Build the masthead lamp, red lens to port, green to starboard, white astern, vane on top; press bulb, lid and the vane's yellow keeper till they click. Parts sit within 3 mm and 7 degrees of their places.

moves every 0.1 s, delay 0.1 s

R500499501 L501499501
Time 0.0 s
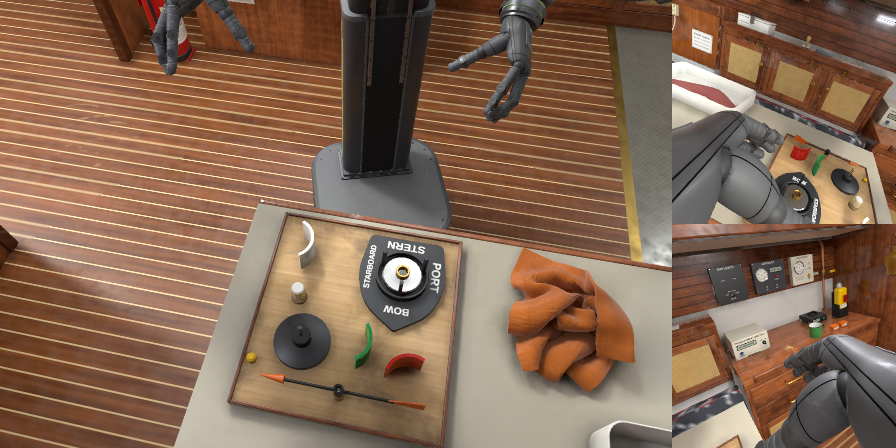C558 R459610378529564429412489454081t513490603i518589604m503590605r489590602l476588586e417580476 L548639393424555466458497591081t513510603i518411604m503411605r489410602l476412586e644625446

B504499500
B514495500
R501500500 B527490500
L499502496 B538486500
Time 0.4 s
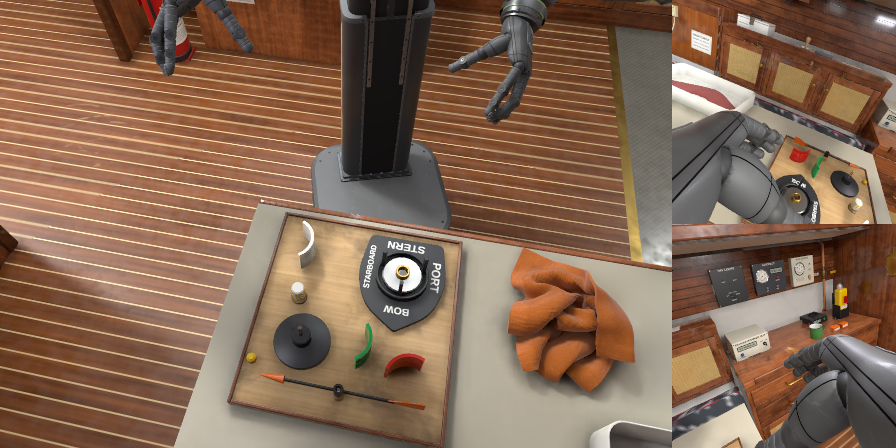C558 R459609376529563428412489454081t513490603i518589604m503590605r489590602l476588586e416580474 L548638390424555466458497591081t513510603i518411604m503411605r489410602l476412586e643625443

B546484499
B549482499
R500500500 B548483499
B542485500
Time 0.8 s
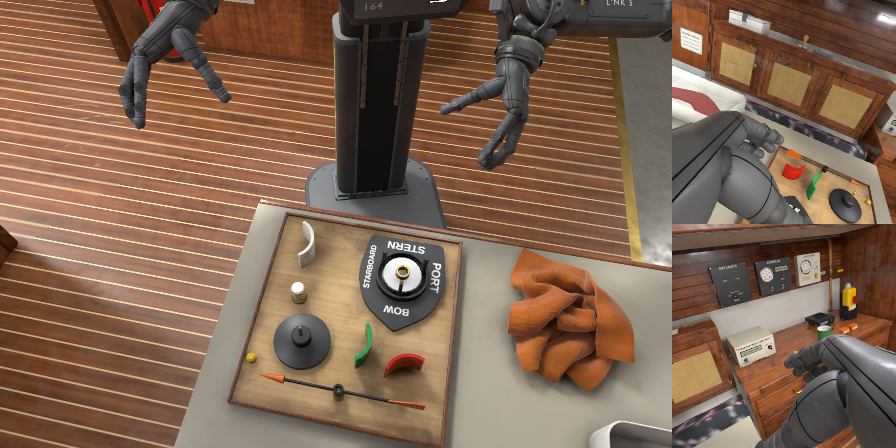C558 R453611354529564429412490455081t513490603i518589604m503590605r489590602l476588586e412580455 L542639368424555467458496591081t513510603i518411604m503411605r489410602l476412586e639625424

B533488500
B520493500
hold
hold
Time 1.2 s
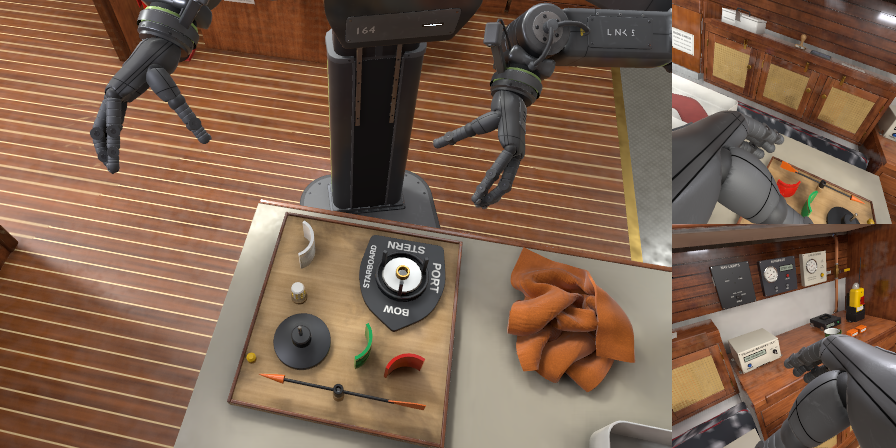C558 R450611341529564429412490455081t513490603i518589604m503590605r489590602l476588586e408580440 L539639355424556467458496591081t513510603i518411604m503411605r489410602l476412586e635625409

hold
hold
hold
hold
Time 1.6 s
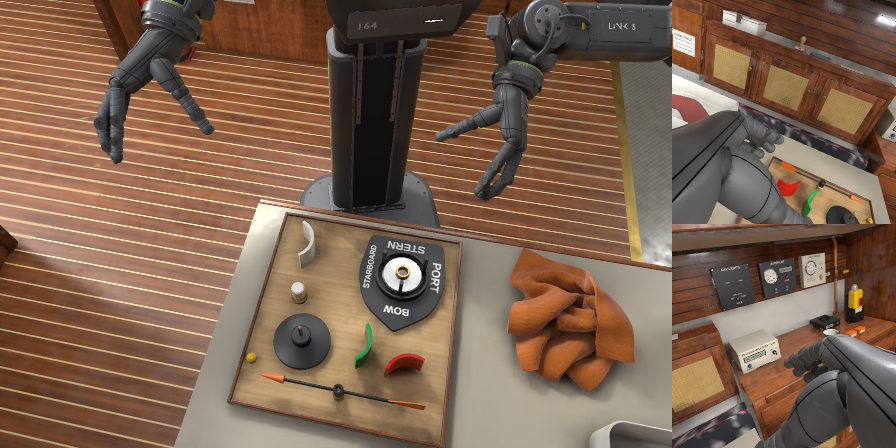C558 R451610343529563428412489455081t513490603i518589604m503590605r489590602l476588586e408580440 L539638357424555466458497591081t513510603i518411604m503411605r489410602l476412586e635625409

hold
hold
hold
hold
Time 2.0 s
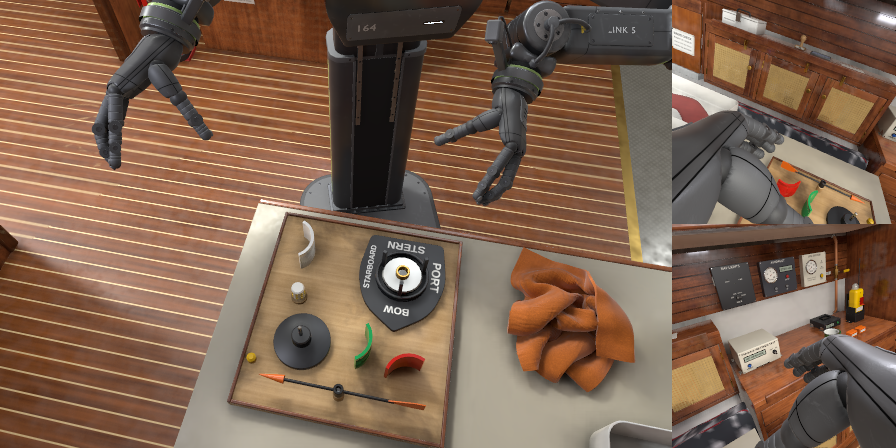C558 R450610342529564428412489455081t513490603i518589604m503590605r489590602l476588586e408580440 L539639356424555467458497591081t513510603i518411604m503411605r489410602l476412586e635625409

hold
hold
Lm500502500
Li498500500m500517498r500511501l500503502
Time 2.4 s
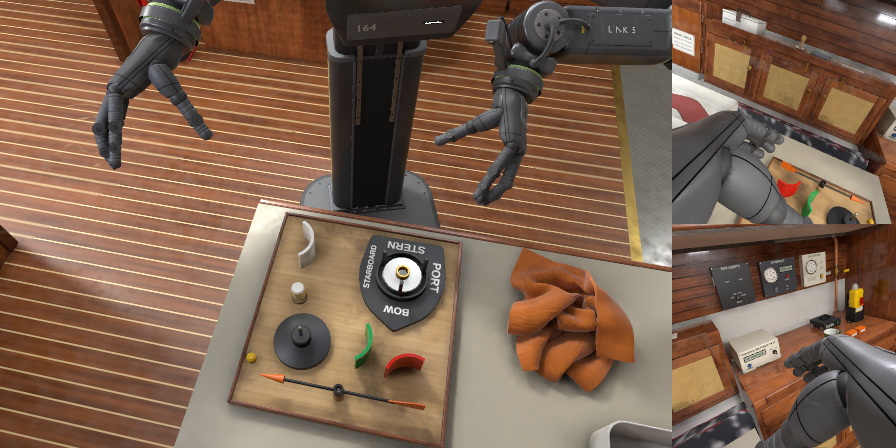C558 R450610342529564429412489455081t513490603i518589604m503590605r489590602l476588586e408580440 L539639356424555467458497591081t513510603i518411604m503411605r489410602l476412586e635625409

Li496500500m500540486r500539494l501520506
Li496500500m501548466r501552474l505547495
Li497500500m502535461r502542458l506552471
Lm502515471r502520460l504534461
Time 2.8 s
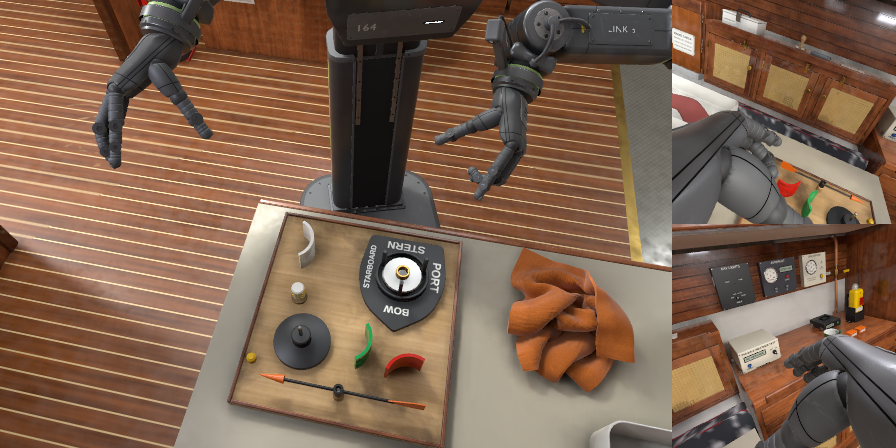C558 R450610342529564428412489455081t513490603i518589604m503590605r489590602l476588586e408580440 L539639356424555467458497591064t513510603i514411604m504456584r490456589l479446589e635625409

Lm501503487l501510469
Ll500500486
Lt500499500i500501500m500500498r500500497
L493507500t500494501i500506501m500500499l501500498
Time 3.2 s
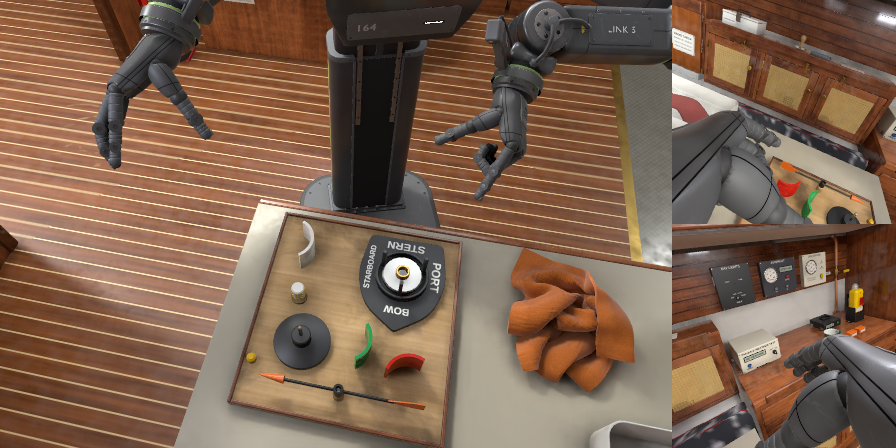C558 R450610342529564429412489455081t513490603i518589604m503590605r489590602l476588586e408580440 L539639356424555467458497591061t513511603i513411604m505463563r492466557l482467552e635625409

L484517497499502500500t500488501i500511501r500500499
L472530495499503500500t500485501i500515501
L463539493499504500500t500487500i500514500
L457545492499504500500t500488500i500513500e464530476
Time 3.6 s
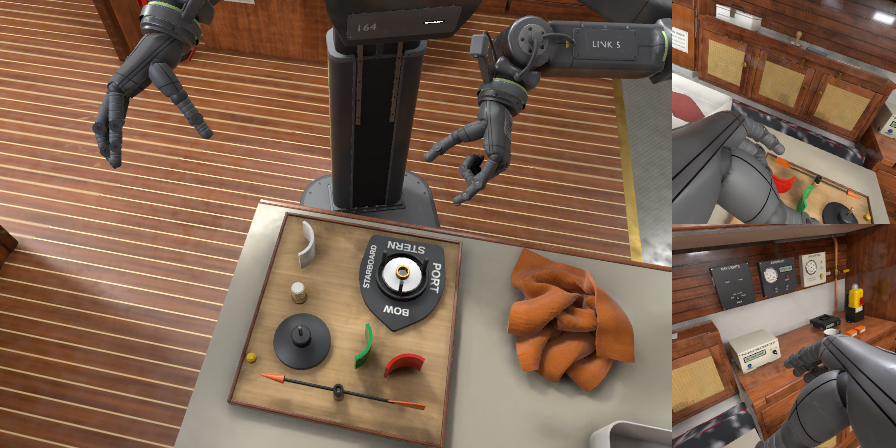C558 R450610342529564428412489455081t513490603i518589604m503590605r489590602l476588586e408580440 L534645355423555468460497592041t513498605i513425605m505463562r492466556l482467550e632629406

L454547491499504501500e462532478
L454548491499504501500t501482498i501516498m500500499r500500499l500500499e460532481
L454548492499504501500t500498500i500502500m500501500r500501500e459534485
L454549492499504500500t499498500i499501500m500501500r500501500e458533488
